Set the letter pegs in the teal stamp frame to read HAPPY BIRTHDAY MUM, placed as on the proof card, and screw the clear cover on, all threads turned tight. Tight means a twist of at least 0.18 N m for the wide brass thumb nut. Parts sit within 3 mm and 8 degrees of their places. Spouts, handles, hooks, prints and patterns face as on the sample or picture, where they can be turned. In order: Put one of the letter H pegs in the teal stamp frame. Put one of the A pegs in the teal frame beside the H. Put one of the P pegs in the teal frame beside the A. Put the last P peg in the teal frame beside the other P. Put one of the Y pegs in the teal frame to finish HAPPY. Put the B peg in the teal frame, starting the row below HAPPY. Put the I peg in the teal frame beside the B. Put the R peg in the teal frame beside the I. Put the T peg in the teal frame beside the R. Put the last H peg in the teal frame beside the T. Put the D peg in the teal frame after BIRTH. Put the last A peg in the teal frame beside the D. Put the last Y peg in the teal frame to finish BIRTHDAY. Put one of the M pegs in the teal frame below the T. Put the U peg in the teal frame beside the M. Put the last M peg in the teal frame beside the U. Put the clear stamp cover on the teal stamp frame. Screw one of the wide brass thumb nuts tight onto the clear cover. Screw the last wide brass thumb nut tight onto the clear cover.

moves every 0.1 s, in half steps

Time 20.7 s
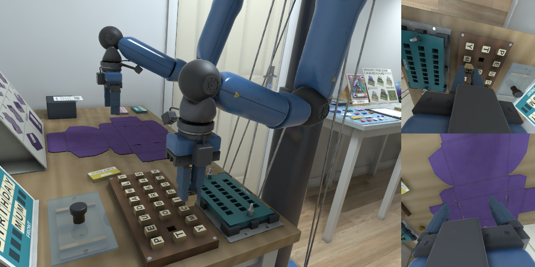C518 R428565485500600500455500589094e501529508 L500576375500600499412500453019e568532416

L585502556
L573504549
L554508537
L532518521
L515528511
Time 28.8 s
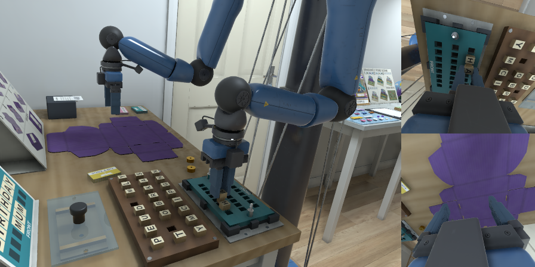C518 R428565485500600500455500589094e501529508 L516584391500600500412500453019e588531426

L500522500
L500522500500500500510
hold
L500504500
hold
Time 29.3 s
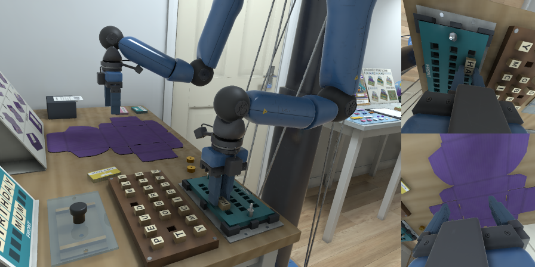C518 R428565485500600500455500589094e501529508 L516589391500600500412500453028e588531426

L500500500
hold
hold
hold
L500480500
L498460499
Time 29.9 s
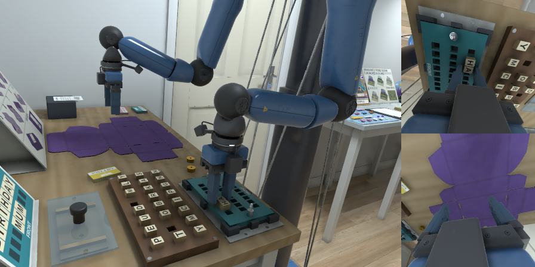C518 R428565485500600500455500589094e501529508 L516586391500600500412500453029e588531426

L486452483
L469454464
L450472444
L438492430
L435500427
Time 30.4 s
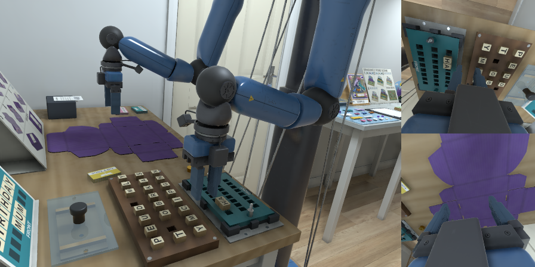C518 R428565485500600500455500589094e501529508 L504578378500600500412500453029e574533419

L435500427
L435498427
L438498428
L444498435
L452502446
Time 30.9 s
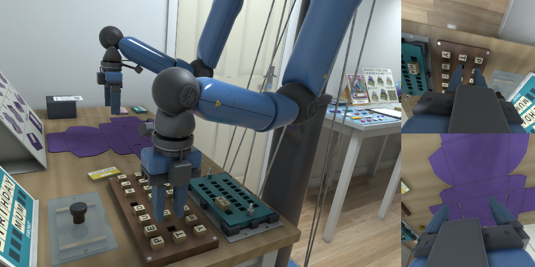C518 R428565485500600500455500589094e501529508 L487578359500600500412500453029e554530405

L469512464
L486522483
L495526495
L500526500
L502516500
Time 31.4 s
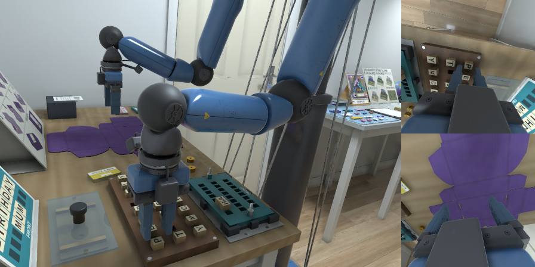C518 R428565485500600500455500589094e501529508 L484585355500600500412500453029e549528401

hold
hold
hold
L500508502
L500518502
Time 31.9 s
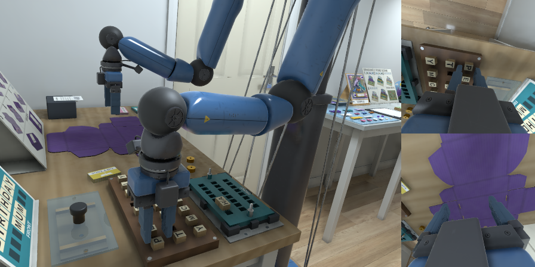C518 R428565485500600500455500589094e501529508 L484586355500600500412500453029e549528402

L500520502
L500518500
L500512500
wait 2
L500498500500500500471
hold
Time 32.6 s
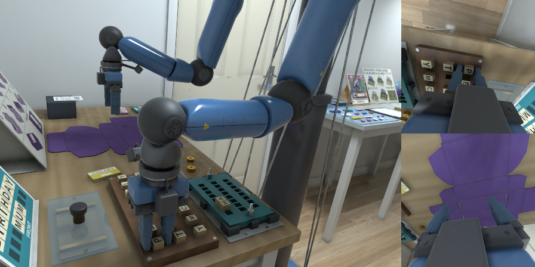C518 R428565485500600500455500589094e501529508 L484589355500600500412500453029e549528402

hold
hold
hold
hold
L502496500
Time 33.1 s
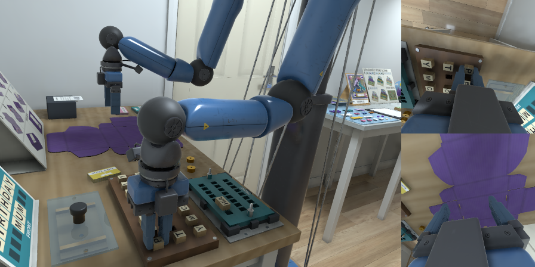C518 R428565485500600500455500589094e501529508 L484589355500600500412500453019e549528402

L502476500
L503454503
L510440516
L524440533
L542460556
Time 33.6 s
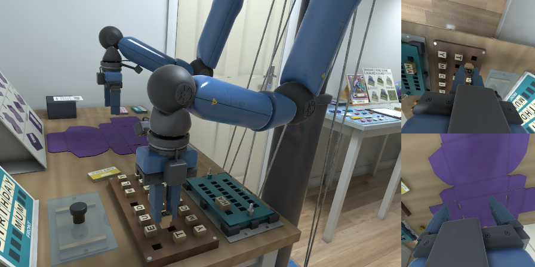C518 R428565485500600500455500589094e501529508 L487577358500600500412500453019e552529404

L558486579
L566498589
L566500589
L566502587
L563502584
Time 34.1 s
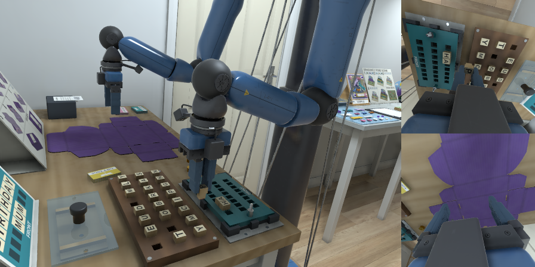C518 R428565485500600500455500589094e501529508 L505576384500600499412500453019e573533419

L554504573
L543506560
L528516539
L515528519
L506534507
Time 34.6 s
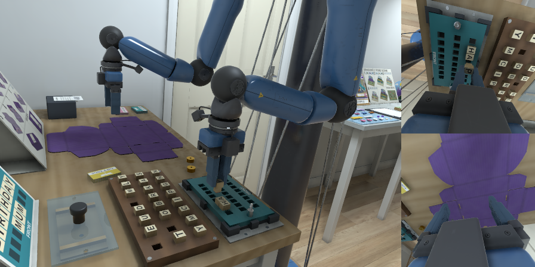C518 R428565485500600500455500589094e501529508 L514579395500600500412500453019e587531424

L500532502
L500518500
hold
hold
L500500500
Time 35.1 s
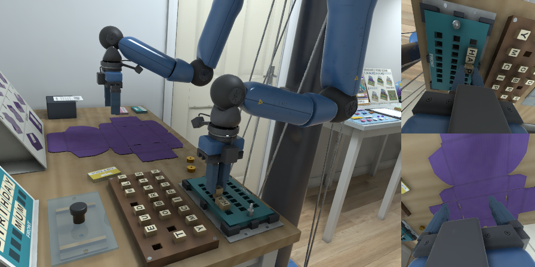C518 R428565485500600500455500589094e501529508 L514583396500600500412500453019e588531424

hold
L500504500
L500514500
L500522500
L500524500
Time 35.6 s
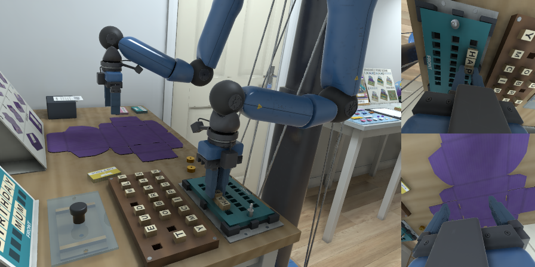C518 R428565485500600500455500589094e501529508 L514587396500600500412500453019e588531425

L500518500500500500510
hold
hold
hold
hold
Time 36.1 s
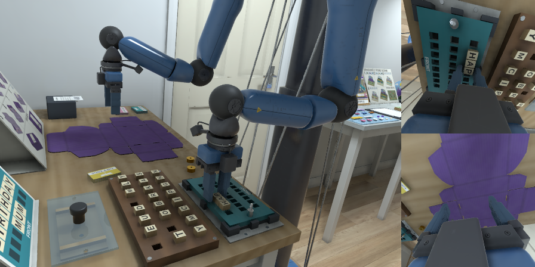C518 R428565485500600500455500589094e501529508 L514589396500600500412500453029e588531425

hold
hold
hold
hold
L500480500
L496460499
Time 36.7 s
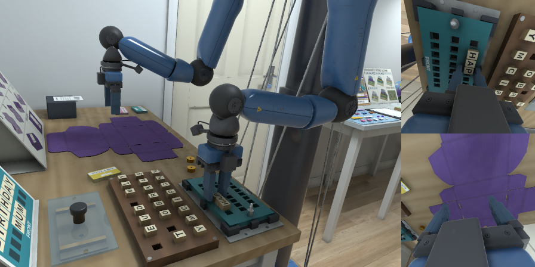C518 R428565485500600500455500589094e501529508 L514587396500600500412500453029e588531425

L476452502
L451454503
L427472505
L411492507
L413500506
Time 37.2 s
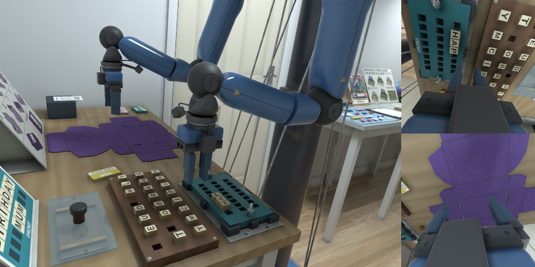C518 R428565485500600500455500589094e501529508 L499578397500600500412500453029e574533419

L423502504
L449512504
L476520502
L494526501
L500526500
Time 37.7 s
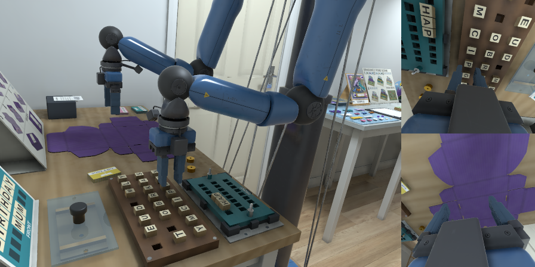C518 R428565485500600500455500589094e501529508 L487582397501600500412500453029e564532416

L502518500
hold
hold
hold
L500508500
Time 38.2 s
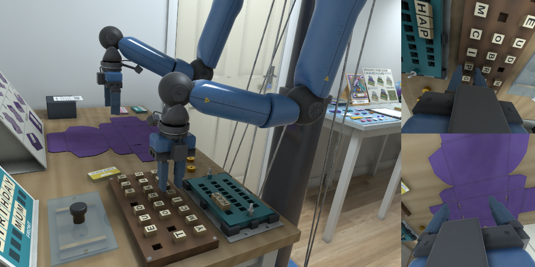C518 R428565485500600500455500589094e501529508 L487585397500600500412500453029e564532416

L500516500
L500520500
L502520500
hold
L500502500
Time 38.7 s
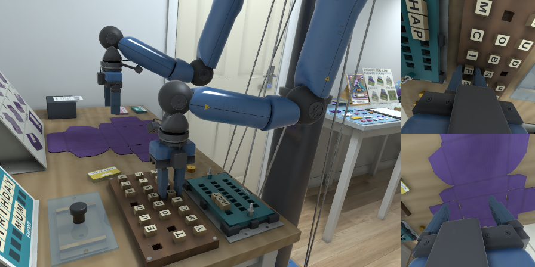C518 R428565485500600500455500589094e501529508 L487589397500600500412500453029e564532416

L500500500500500500471
hold
hold
hold
hold
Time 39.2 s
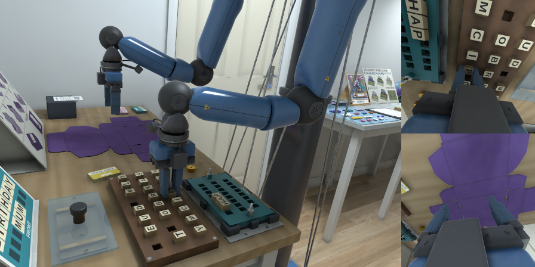C518 R428565485500600500455500589094e501529508 L487589397500600500412500453019e564532416

hold
L500496500
L500476500
L502456501
L515442503
L536438504
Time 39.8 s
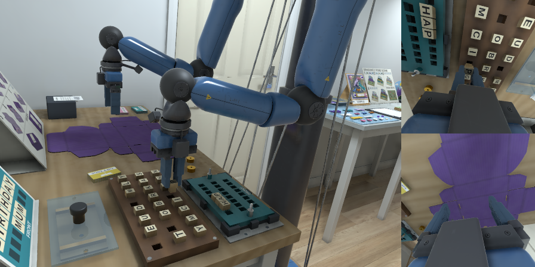C518 R428565485500600500455500589094e501529508 L487583397500600500412500453019e565532417

L567458505500500500500
L592486507
L591502509
L576508507
L548518505
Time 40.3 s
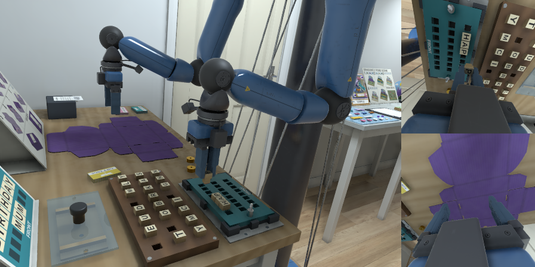C518 R428565485500600500455500589094e501529508 L509576399500600500412500453019e584532422

L521528503
L506532501
L500530500
L500518500
hold
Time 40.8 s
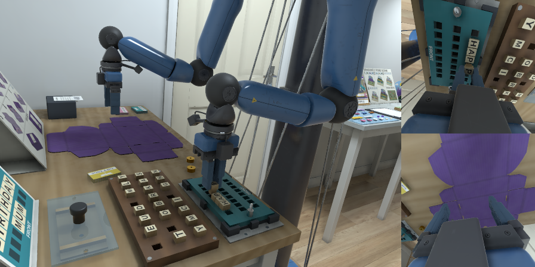C518 R428565485500600500455500589094e501529508 L512584400500600500412500453019e588531423

hold
hold
L500508500
L500518500
L502524500
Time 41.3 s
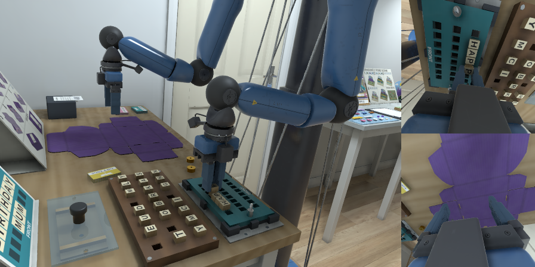C518 R428565485500600500455500589094e501529508 L512586400500600500412500453019e588531423

L502522500500500500510
L502514500
L500504500
hold
hold
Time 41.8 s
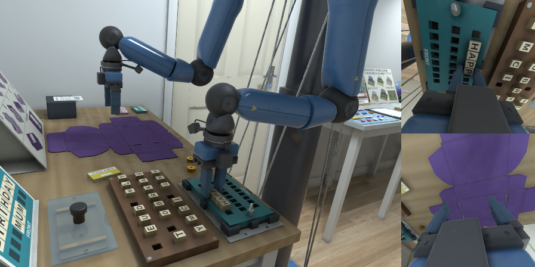C518 R428565485500600500455500589094e501529508 L512589399500600500412500453029e588531423

hold
hold
hold
L500480500
L499462496
L495452479
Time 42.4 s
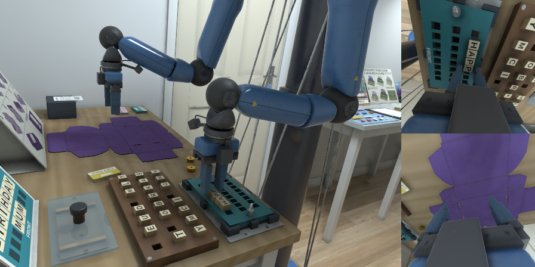C518 R428565485500600500455500589094e501529508 L512585399500600500412500453029e588531423

L490454459
L484470434
L480490416
L476500409
L476502409
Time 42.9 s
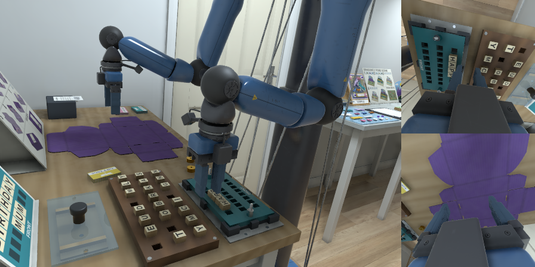C518 R428565485500600500455500589094e501529508 L507578381500600500412500453029e575533420

L481500420
L485502436
L488512460
L493522479
L498528492
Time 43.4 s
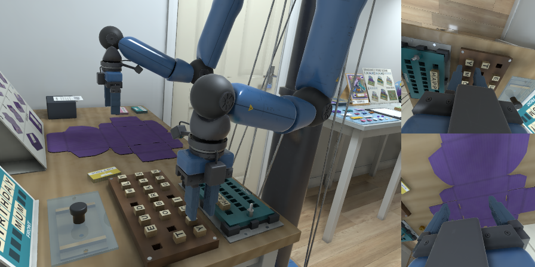C518 R428565485500600500455500589094e501529508 L504581366500600500412500453029e566532414

L500526498
hold
L500504502
hold
L502500500
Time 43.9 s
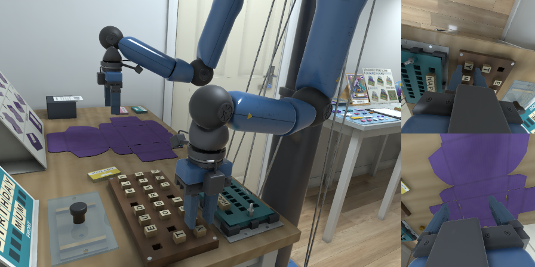C518 R428565485500600500455500589094e501529508 L504585365500600500412500453029e567532414

L502500500
L500508500
L500518500
L500522500
L502518500
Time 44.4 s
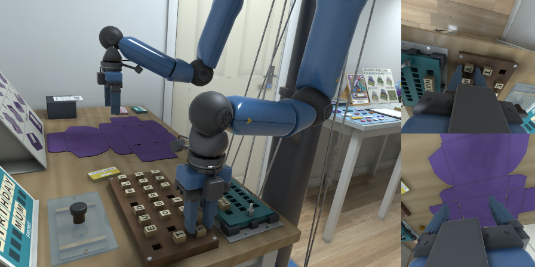C518 R428565485500600500455500589094e501529508 L504588365500600500412500453029e567532414

L502510500
hold
L500500500
L500500500500500500471
hold
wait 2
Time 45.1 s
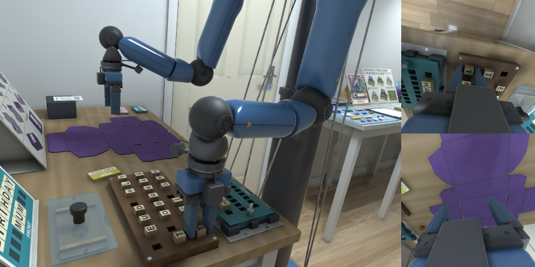C518 R428565485500600500455500589094e501529508 L504590365500600500412500453027e567532414

hold
hold
L500496500
L500476500
L501454504
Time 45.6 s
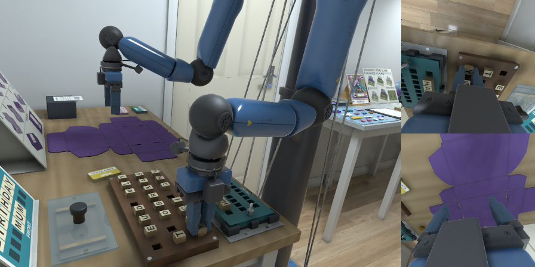C518 R428565485500600500455500589094e501529508 L504587365500600500412500453019e567532414

L503440520
L507438539
L512460569
L517486597
L519500608
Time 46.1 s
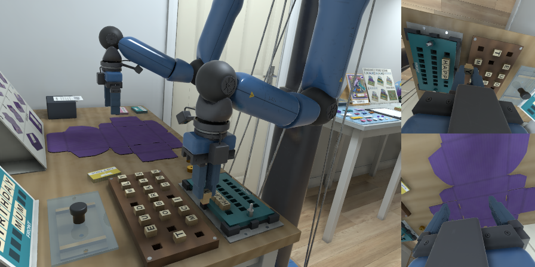C518 R428565485500600500455500589094e501529508 L506576380500600499412500453019e574533419

L517502605
L516502593
L512506575
L508518550
L504530526
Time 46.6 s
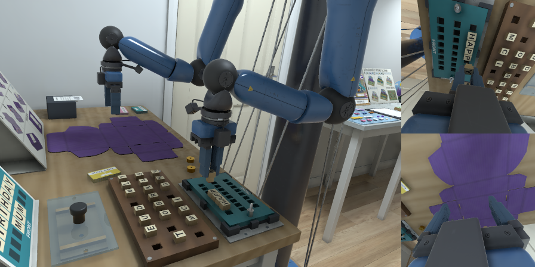C518 R428565485500600500455500589094e501529508 L510577402500600499412500453019e586532422

L502534510
L500530502
L500518500
hold
L500500500
